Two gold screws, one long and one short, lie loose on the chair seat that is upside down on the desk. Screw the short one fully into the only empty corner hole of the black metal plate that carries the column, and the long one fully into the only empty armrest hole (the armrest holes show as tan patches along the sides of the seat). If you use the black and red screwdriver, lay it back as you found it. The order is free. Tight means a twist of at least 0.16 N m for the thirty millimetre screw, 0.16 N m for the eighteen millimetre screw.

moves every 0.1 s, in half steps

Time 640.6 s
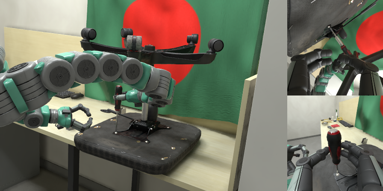C515 R482591579434526570573502568025t500479644i512521646m488521645e491545488 L454612564589513544473437573012t500515629i512486630m488486630e378547508

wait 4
R500500498
hold
hold
hold
R500502500
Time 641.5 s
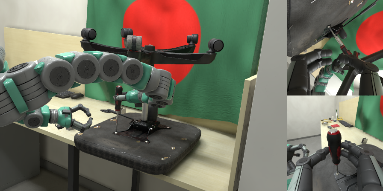C515 R482591579434526570573502568025t500479644i512521646m488521645e491545488 L454612564589513544473437573012t500515629i512486630m488486630e378547508

R500504500
R500504500
R500502500
R500502500
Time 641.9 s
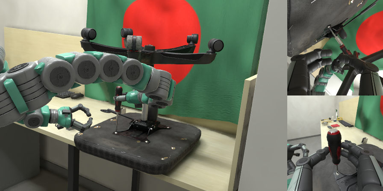C515 R482592579434526570573502568025t500479644i512521646m488521645e491545488 L454612564589513544473437573012t500515629i512486630m488486630e378547508

hold
hold
hold
R498500502498502498500
R495502503496504497500
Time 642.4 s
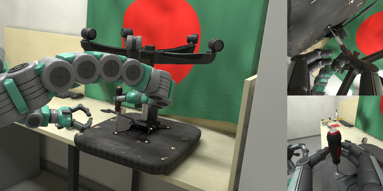C515 R482592579434527570573502568025t500479644i512521646m488521645e491545488 L454612564589513544473437573012t500515629i512486630m488486630e378547508

R495500503498510498500
R498502500498516500500
R498502498500522500500
R494502497500526500500
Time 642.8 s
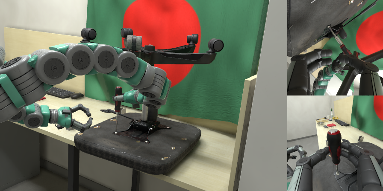C515 R482592579442528576580502560025t500479644i512521646m488520645e486539487 L454612564589513544473437573012t500515629i512486630m488486630e378547508

R494500497500532498500
R493500497498536498500
R494500497498542500500
R492500498500544500500
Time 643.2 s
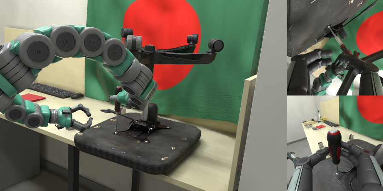C515 R481592579459528587591502542025t500479644i512521646m488520645e476530483 L454612564589513544473437573012t500515629i512486630m488486630e378547508

R492500498500548498500
R492498498500552498500 Le497496507
R490498498498554500500
R488498500500552500500
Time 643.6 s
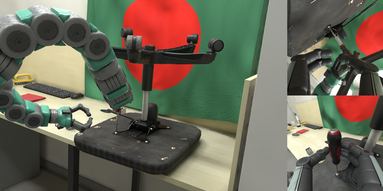C515 R481592578497527596600502503025t500479644i512521646m488520645e465524476 L454612564589512544473437573012t500515629i512486630m488486630e377547509

R487500502498546500500
R487502504498542500500
R489500504498540500500
R495502503498542500500
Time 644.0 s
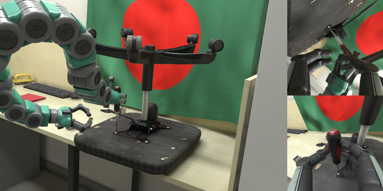C515 R479592578523528593597502476025t500479644i512521646m488521646e453522477 L454612564589512544473437573012t500515629i512486630m488486630e377547509

R497502504500546500500
R499502504500548498500
R497502506500548498500
R497500506500546500500
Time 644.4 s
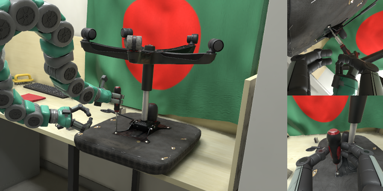C515 R478593579553528580583501444025t500479644i512521646m488521646e433518492 L454612564589512544473437573012t500515629i512486630m488486630e377547509

R497500506500542500500
R499502506500538498500
R499502506500534498500
R500500508500528498500
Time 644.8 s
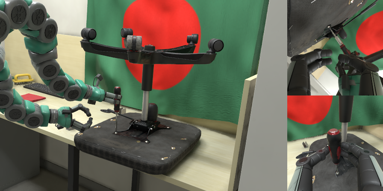C515 R477593579572528563566501425025t500479644i512521646m488520646e418518504 L454612564589513544473437573012t500515629i512486630m488486630e377547509

R501500506500522498500
R503500505
R504496503
R506492503
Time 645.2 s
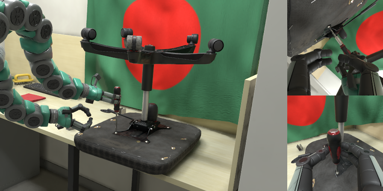C515 R477593579578528556558501419025t500479644i512521646m488520646e413519508 L454612563589513544473437573012t500515629i512486630m488486630e377547509

R506488503502496500500
R506486501502484498500
R509486498502472498500e536488460
R509492496500460498500e546488452
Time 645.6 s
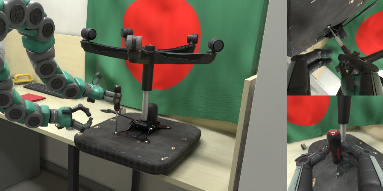C515 R477591579574528562564502423025t500479644i512521646m488521646e417517503 L454612564589513544473437573012t500515629i512486630m488486630e377547509

R509494496500452500500e559490446
R509498496500448500500e574494443
R509498496500448500500e584498445
R509498496500448500500e587502450
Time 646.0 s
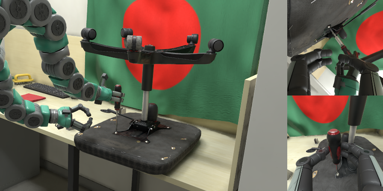C515 R478590579547527584587501451025t500479644i512521646m488520646e430516493 L454612564589513544473437573012t500515629i512486630m488486630e377547509

R511496496500446500500e588506458
R513496496500442500500e585512472
R513498498500440500500e589518481
R511504498500438502500e598528486
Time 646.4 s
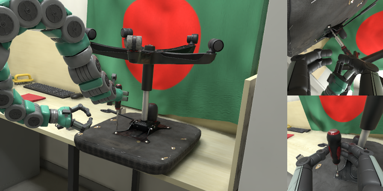C515 R480590579512528595599501488025t500479644i512521646m488520646e447518487 L454612564589513544473437573012t500515629i512486630m488486630e377547509

R510500500500438502500e602536489
R511502498500438500500e605542492
R508502500502440500500e609550493
R506502501502444500500e607554494
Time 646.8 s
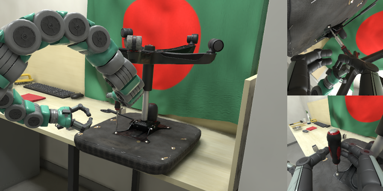C515 R481590579471529591596502529025t500479644i512521646m488521646e467525485 L454612564589513544473437573012t500515629i512486630m488486630e377547509

R508502502502450500500e598558499
R509504504500452500500e588564509
R513514498500452500500e584582518
R524538490496450501500e586604527 L500500500
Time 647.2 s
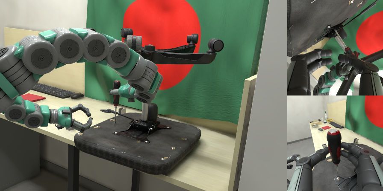C515 R480587580446527579583501556025t500479644i512521646m488520646e483534485 L454612563589513544473437573012t500515629i512486630m488486630e378547509

R518530491496466499500
R498510498500478502500
L500500500
hold
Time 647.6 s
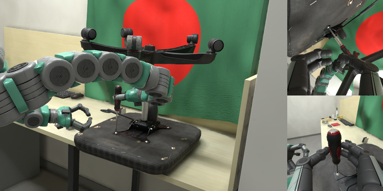C515 R482591579433529569572502569025t500479644i512521646m488520646e490544489 L454612564589513544472437573012t500515629i512486630m488486630e377547509

R500498498 L502500498
hold
R500500500 L500500500
hold
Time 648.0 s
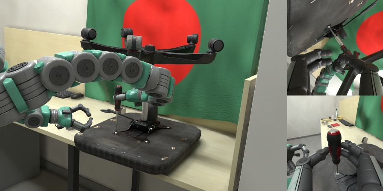C515 R482591579434528570573502568025t500479644i512521646m488520646e490544488 L454612564589513544473437573012t500515629i512486630m488486630e377547509

R500502500
hold
hold
hold
R500502500
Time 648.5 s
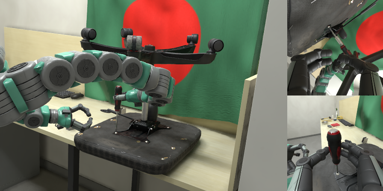C515 R482591579434528569573502569025t500479644i512521646m488520646e490544488 L454612564589513544473437573012t500515629i512486630m488486630e377547509

R500504500
hold
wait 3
R500502500
hold
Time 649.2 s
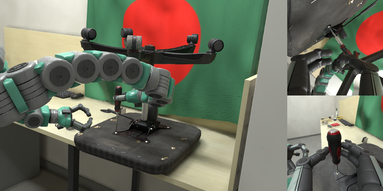C515 R482592579434528569573502569025t500479644i512521646m488520646e490545488 L454612563589513544473437573012t500515629i512486630m488486630e377547509

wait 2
R500502500
hold
R500504500
hold
R500504500
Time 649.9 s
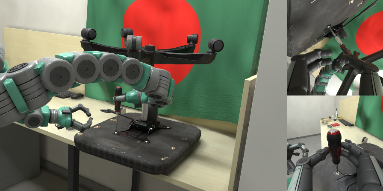C515 R482593579434528570573502568025t500479644i512521646m488520646e491545488 L454612563589513544473437573012t500515629i512486630m488486630e377547509

hold
hold
R500502500
R500500500
R500498500
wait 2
R500502500
hold
R500504500
hold
R500504500
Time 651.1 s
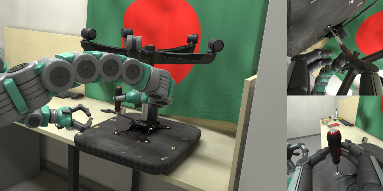C515 R482593579434528570573502568025t500479644i512521646m488520646e491545488 L454612563589513544473437573012t500515629i512486630m488486630e377547509

hold
hold
R500502500
R500500500
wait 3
R500502500
R500504500
hold
hold
R498502500
R498500500
hold
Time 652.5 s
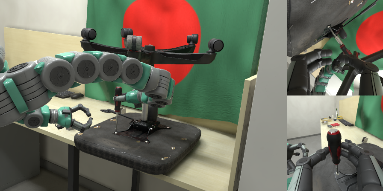C515 R482592579434528570573502568025t500479644i512521646m488521646e490545488 L454612564589513544473437573012t500515629i512486630m488486630e377547509

R500500500
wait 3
R500502500
R500504500
hold
R500504500
hold
hold
R500502500
R500500500
hold
hold
R500500502498502500500
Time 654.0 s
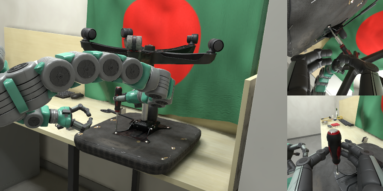C515 R482592579434528570573502568025t500479644i512521646m488521646e491545488 L454612563589513544473437573012t500515629i512486630m488486630e377547509

R498502502498506500500
R498502502500510500500
R498502500500512500500
R498504500500516500500
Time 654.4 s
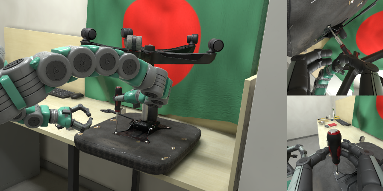C515 R482593579439528574578502563025t500479644i512521646m488520646e488542487 L454612563589513544473437573012t500515629i512486630m488486630e377547509

R496504497498520500500
R496502497498522500500
R494502497498526500500
R494502499500528500500
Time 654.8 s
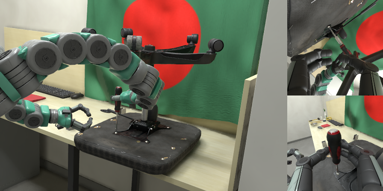C515 R482593579452528583587503549025t500479644i512521646m488521646e482535485 L454612563589513544473437573012t500515629i512486630m488486630e377547509

R494502499500532498500
R494502499500534498500
R492502498498538500500m500480492
R492502498498540500500
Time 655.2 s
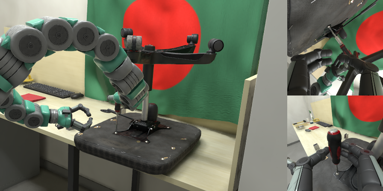C515 R481593579471528592596502529025t500479644i512521646m488520646e472527482 L454612564589512544473437573012t500515629i512486630m488486630e377547509

R492502498498540500500
R492500500500542500500
R492500500500544500500
R492500500498544500500
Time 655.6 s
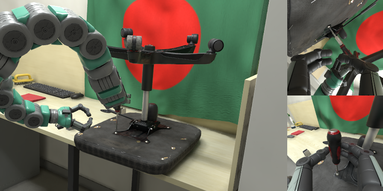C515 R480593578500528596600502500025t500479644i512521646m488521646e464524476 L454612564589513544473437573012t500515629i512486630m488486630e377547509

R489500502498542500500
R489502504498540500500e449494513
R491502502498540500500e436486537
R493502503500542500500e419480560
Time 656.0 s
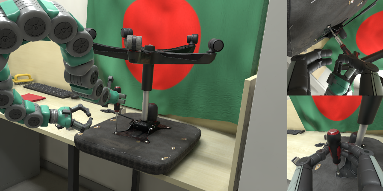C515 R478593579530529591595502468025t500479644i512521646m488521646e453522477 L454612564589513544473437573012t500515629i512486630m488486630e377547509

R495502503500542500500
R499502504500542500500
R499502506500540500500
R497502506500538500500
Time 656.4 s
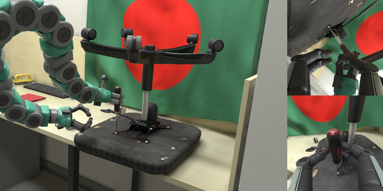C515 R478593579551529581584502446025t500479644i512521646m488521646e435518490 L454612563589513544473437573012t500515629i512486630m488486630e377547509

R497502506500536498500
R499502506500534498500
R499502506500532500500
R499502506500528500500
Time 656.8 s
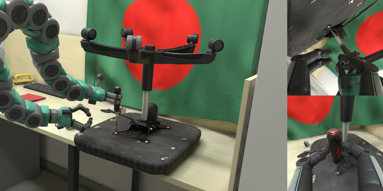C515 R477593579570529565568502426025t500479644i512521646m488521646e421518501 L454612563589513544473437573012t500515629i512486630m488486630e377547509

R501502506500524500500e453508544
R503502507500520498500
R501502506502516498500
R502502502502510500500
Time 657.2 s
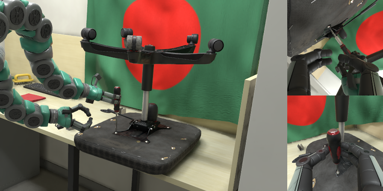C515 R477593579578529556558502419025t500479644i512521646m488521646e413519508 L454612563589513544473437573012t500515629i512486630m488486630e377547509

hold
hold
R506502503500502498500
hold
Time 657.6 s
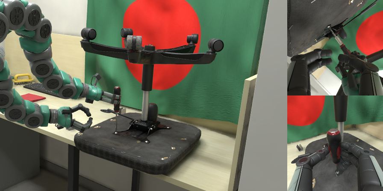C515 R477593579578529555557502418025t500479644i512521646m488521646e413519508 L454612563589513544473437573012t500515629i512486630m488486630e377547509

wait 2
R503500505
R503496505
R504492503500498500500
R506486503500494498500
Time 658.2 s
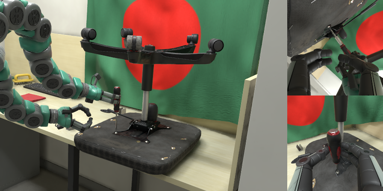C515 R477593579578529555557502418025t500479644i512521646m488521646e412518508 L454612563589513544473437573012t500515629i512486630m488486630e377547509

R508484502502482498500
R510486500502470498500
R511492496502458500500e555488445
R511494496500452500500e562490445
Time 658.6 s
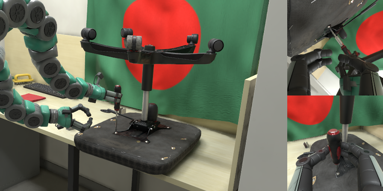C515 R478591579567528569572502430025t500479644i512521646m488521646e420516501 L454612563589513544473437573012t500515629i512486630m488486630e377547509

R509498494500448500500e581494438
R509496496500448500500e605502429
R509496496502448500500e609506429
R511494496502450500500e599508442 L500500500
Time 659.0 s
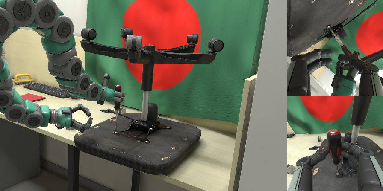C515 R479591579539529588591502459025t500479644i512521646m488521646e438516488 L454612563589513544473437573012t500515629i512486630m488486630e377547509

R513496496500448500500e588510458
R515496499500448498500e576512478
R513500498500448500500e571518493
R509500498500446500500e571524501
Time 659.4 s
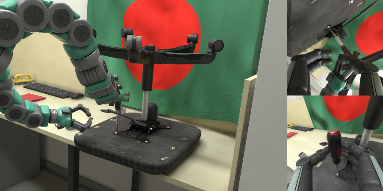C515 R480590579506529596600502493025t500479644i512521646m488521646e453519483 L454612564589513544473437573012t500515629i512486630m488486630e377547509

R509500498500444500500
R510502500502442500500
R508500502502442502500
R506502503502444502500e595556502
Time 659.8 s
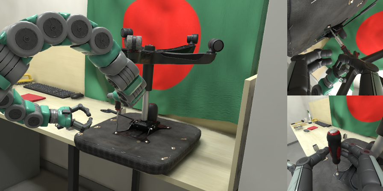C515 R481590579474529592596502527025t500479644i512521646m488521646e469526485 L454612564589513544472437573012t500515629i512486630m488486630e377547509

R506500503502448500500e595560502
R512504502502452500500e588566509
R513514498500452500500e582582520
R520536490496456499500e575594525 L500500500
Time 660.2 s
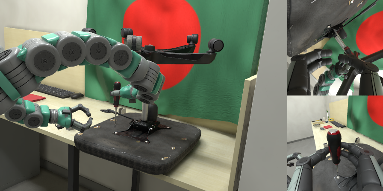C515 R481589580444528578581501559025t500479644i512521646m488521645e484536486 L454612563589513544473437573012t500515629i512486630m488486630e378547509

R509520494498472500500
L500500502
R500496500
L502500498
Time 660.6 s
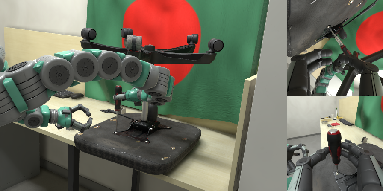C515 R482591579434529569573502568025t500479644i512521646m488521645e490543488 L454612564589513544472437573012t500515629i512486630m488486630e378547509

R500500500
R498500502
R498500500 L500500500
hold
